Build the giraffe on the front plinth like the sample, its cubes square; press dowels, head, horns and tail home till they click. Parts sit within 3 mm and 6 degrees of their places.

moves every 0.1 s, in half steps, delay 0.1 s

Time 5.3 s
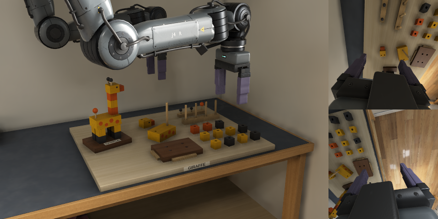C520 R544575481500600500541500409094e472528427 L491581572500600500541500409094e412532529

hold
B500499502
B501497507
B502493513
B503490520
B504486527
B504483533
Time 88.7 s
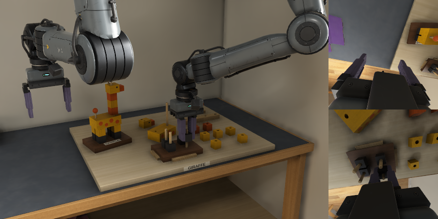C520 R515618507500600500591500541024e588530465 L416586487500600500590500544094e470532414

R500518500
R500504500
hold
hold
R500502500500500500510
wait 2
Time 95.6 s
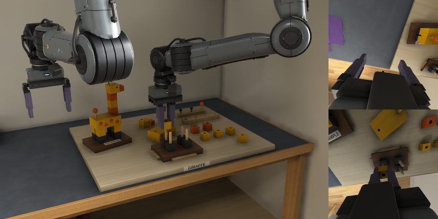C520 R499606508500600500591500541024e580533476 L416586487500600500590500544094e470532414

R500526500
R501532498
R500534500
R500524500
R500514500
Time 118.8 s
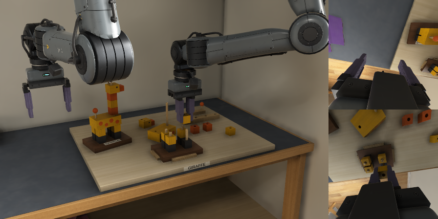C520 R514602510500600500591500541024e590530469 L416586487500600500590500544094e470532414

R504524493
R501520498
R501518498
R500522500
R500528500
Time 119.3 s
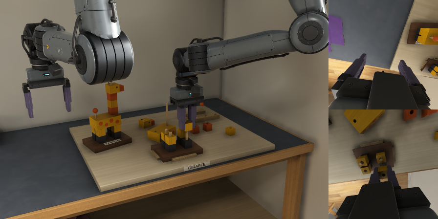C520 R516608507500600500591500541024e588530464 L416586487500600500590500544094e470532414

R500532500
R498532499
R498524499
R500514500
hold
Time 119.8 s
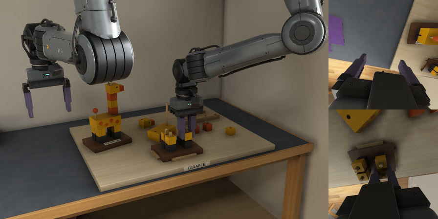C520 R515616507500600500591500541024e583530460 L416586487500600500590500544094e470532414

hold
R502502501500500500510
hold
hold
R500502500
hold
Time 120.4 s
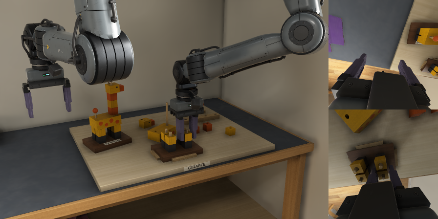C520 R515616507500600500591500541034e583530460 L416586487500600500590500544094e470532414

hold
hold
R500480500
R499460502500498500540
R498444504500486500500
R490440506500470500500
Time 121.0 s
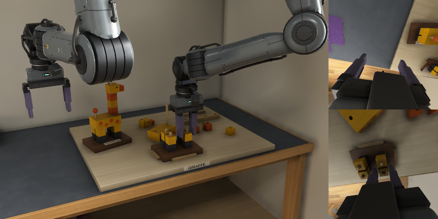C520 R515612507500600500591500542034e585530462 L416586487500600500590500544094e470532414

R476454517500448500500
R460474529500430500500
R455492535500422500500
R457502536500418500500
R461508536500418500500
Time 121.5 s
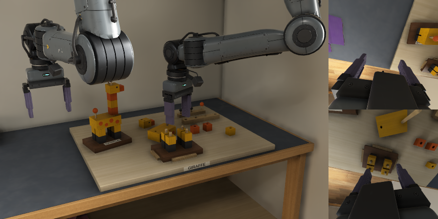C520 R509602512500600500564500577073e587532474 L416586487500600500590500544094e470532414

R462510539500418500500
R464512540500418500500
R467512542500420500500
R473514544499418502500
R477514549499418502500
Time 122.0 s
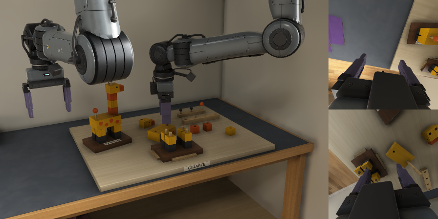C520 R498605524500600500483500599074e576534481 L416586487500600500590500544094e470532414

R482512552500424500500
R490508554500434500500
R499504542500452500500
R502502526500470500500
R503502511500486500500
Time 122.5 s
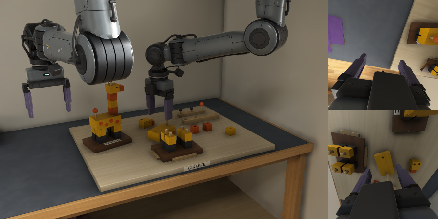C520 R494608537500600500427500568074e568534490 L416585487500600500590500544094e470532414

hold
hold
R500500500
hold
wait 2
R500520500
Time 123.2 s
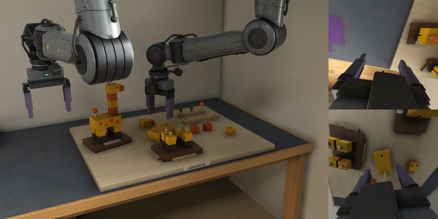C520 R494608538500600500423500563074e568534491 L416586487500600500590500544094e470532414

R498542499
R498562499
R498570499500502500487
R502558501
R500536500
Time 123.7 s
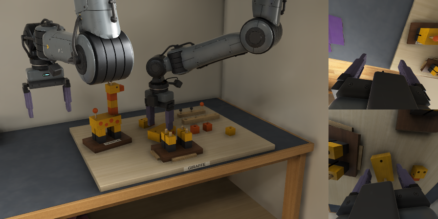C520 R494620538501600500423501564074e566533496 L416586487500600500590500544094e470532414

R500518500
hold
hold
R500498500500500500484
hold
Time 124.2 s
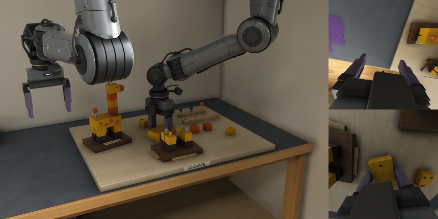C520 R494625538500600500423500564061e565533498 L416586487500600500590500544094e470532414

R500500500
hold
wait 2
R503482495500504500500
R506460485500512500500
R510444472500520500500
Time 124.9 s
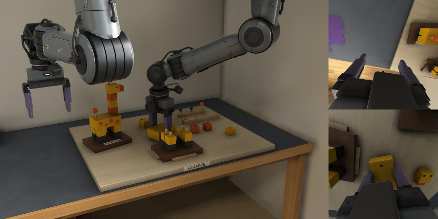C520 R494623537500600500425500566055e566533497 L416585487500600500590500544094e470532414

R514434460500528500500
R516432452500534500500
R516436447500536500500
R519444442500534500500
R520454443500528500500
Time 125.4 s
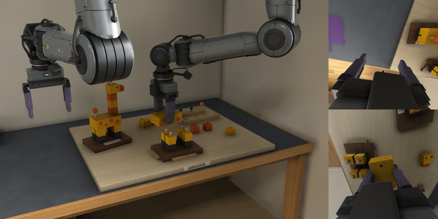C520 R498605525499600500447500585055e575534483 L416586487500600500590500544094e470532414

R517472455498520499500
R509486469498512499500
R503494486
hold
R500500500
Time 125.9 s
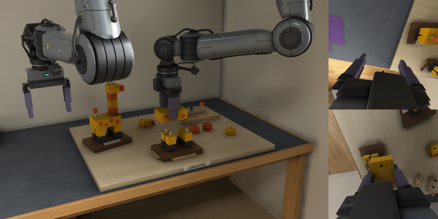C520 R502600516500600500459500591055e583533478 L416586487500600500590500544094e470532414

hold
hold
hold
hold
R506500488
R512502472500502500500
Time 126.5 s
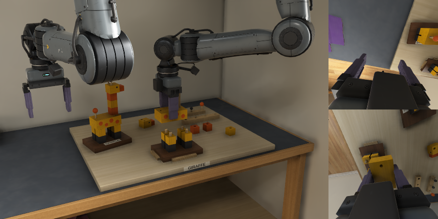C520 R502600516500600500459500591055e583533478 L416586487500600500590500544094e470532414

R518510460
R518516460
R512520472
R507524486
R502522496
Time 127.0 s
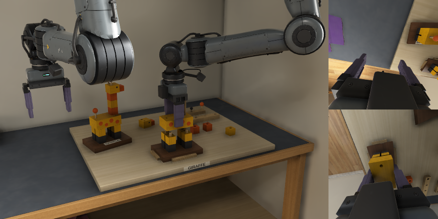C520 R505603507500600500459500591055e589532477 L416586487500600500590500544094e470532414

R501516498
R498512499
R500510500
R500508500
R500508500
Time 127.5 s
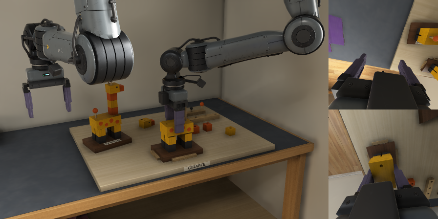C520 R506608507500600499459500591055e589532478 L416586487500600500590500544094e470532414

hold
hold
R500504500502500501513
hold
hold
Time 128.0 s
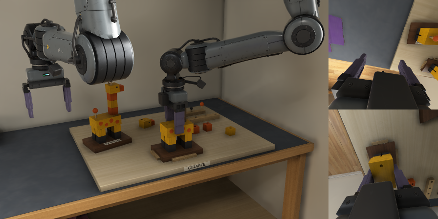C520 R506608507500600500459500591055e589532479 L416586487500600500590500544094e470532414

hold
hold
hold
R499476502500500500474
R498454504500504500500
R496450521500520500500
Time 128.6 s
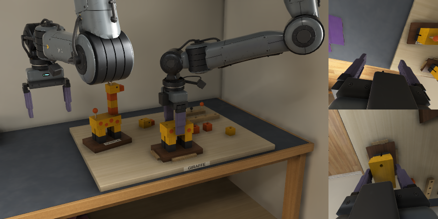C520 R506607507500600500459500591068e589532478 L416586487500600500590500544094e470532414

R493458544498538499500
R491476574498562499500
R492498597500580500500
R504518606500588500500
R516528600501590498500
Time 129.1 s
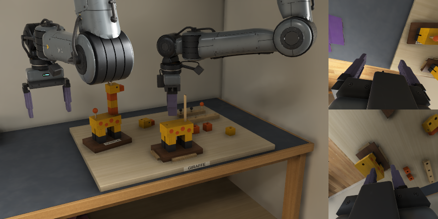C520 R504599522500600499503501600042e582533476 L416586487500600500590500544094e470532414

R533538589501592498500
R552544578503590499500
R570546556503584499500
R576544535503572499500e479498476
R563532517501550498500e483498476
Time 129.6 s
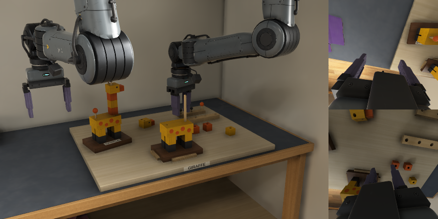C520 R515609545500600499577501563042e571534477 L416585487500600500590500544094e470532414

R543518504501530498500e496498482
R522508500e503500490
R507504499500502500500e502500496
hold
hold
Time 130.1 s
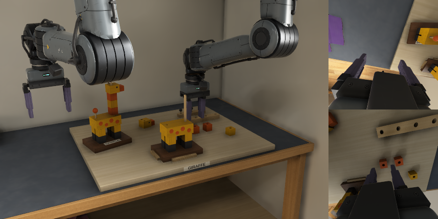C520 R525614547500600500591500541042e568534473 L416586487500600500590500544094e470532414

hold
R502514501
R501532503500502500500
R499546502
R500552500500502500488
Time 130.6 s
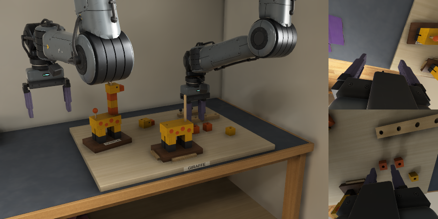C520 R525617547500600500591500540042e567534474 L416586487500600500590500544094e470532414

R503542499
R498526499
R500512500
hold
hold
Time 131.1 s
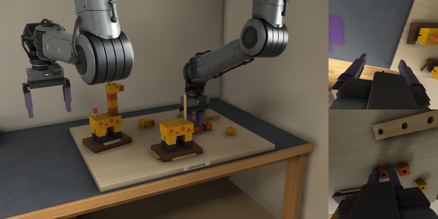C520 R525627547500600500592500540030e563534475 L416586487500600500590500544094e470532414

R500500500500498500484
hold
hold
hold
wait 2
R497482492
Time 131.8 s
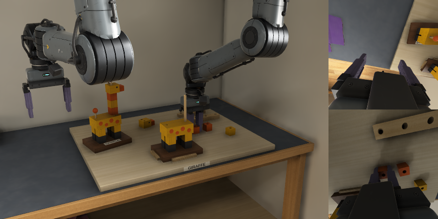C520 R525627547500600500591500540024e563534475 L416586487500600500590500544094e470532414

R494458486
R492434476
R488416467
R485406459500500500500
R483404455
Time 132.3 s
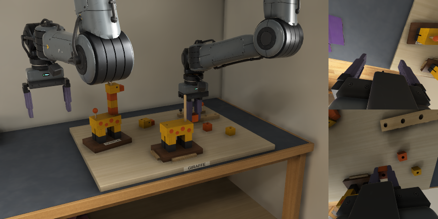C520 R523610541500600500591500540024e570533471 L416586487500600500590500544094e470532414

R480404451
R479406449
R481410445
R480414442
R478424439
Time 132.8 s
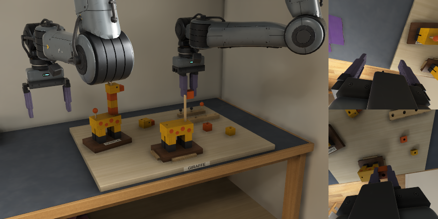C520 R518585527500600500591500540024e591531479 L416586487500600500590500544094e470532414

R476440438
R482466448
R489490465
R495500484
hold
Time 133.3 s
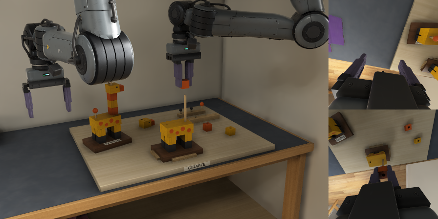C520 R514574514500600500592500540024e598529490 L416586487500600500590500544094e470532414

R499500502
hold
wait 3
R504506493
R506512485
R507518486
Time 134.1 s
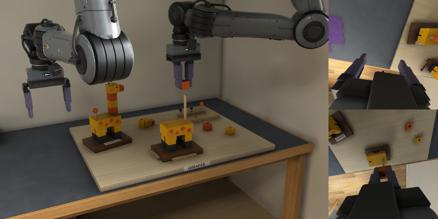C520 R514575512500600500592500540024e598529490 L416586487500600500590500544094e470532414

R504522493
R501520498
R500520500
R500530500
R500544500
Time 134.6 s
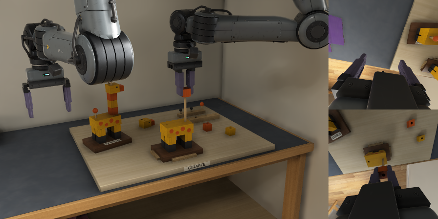C520 R514581511500600500592500540024e598529486 L416586487500600500590500544094e470532414

R497560501
R499570502
R500568500
R501556498
R500536500
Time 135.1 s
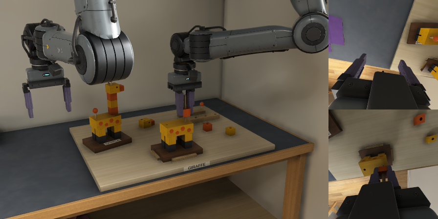C520 R514598511500600499592500540024e593530474 L416586487500600500590500544094e470532414

R502518501
R500506500
R500502500
hold
hold
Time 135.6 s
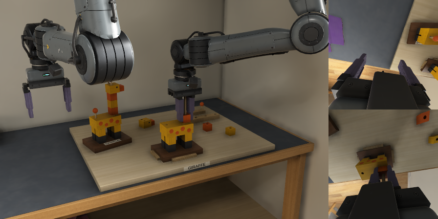C520 R514601511500600500592500540024e591530470 L416586487500600500590500544094e470532414

R500502500500500500510
hold
hold
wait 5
R500478500
R500454500500498500508
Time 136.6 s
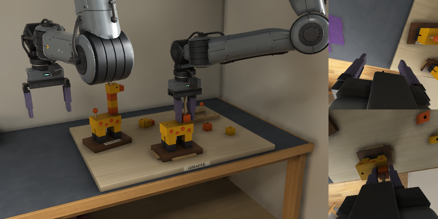C520 R514602511500600500592500540034e591530470 L416586487500600500590500544094e470532414

R501428503
R501410503
R510400507500498500500e532490577
R520406513500496500500
R534432522
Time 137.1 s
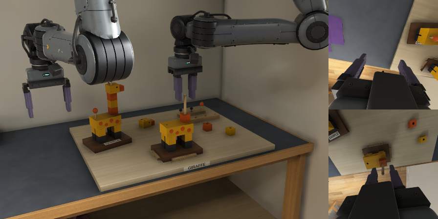C520 R515581512500600500591500542042e599529486 L416585487500600500590500544094e470532414

R546464533498496499500
R558504544498496499500
R566536550500494500500
R569558549500494500500
R567570548503494499500
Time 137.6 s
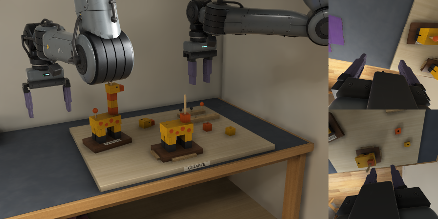C520 R527574520500600500589501545042e605526481 L416586487500600500590500544094e470532414

R564578546503494499500
R563582544501494498500
R559586542501494498500
R558586541
R552584534501496498500
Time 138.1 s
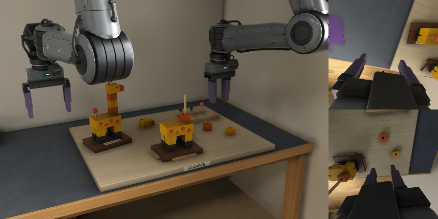C520 R546596534500600499586501551042e583528457 L416586487500600500590500544094e470532414

R545576530501494498500
R531556523
R518534514e484504510
R508516506e499502502
Re503500499
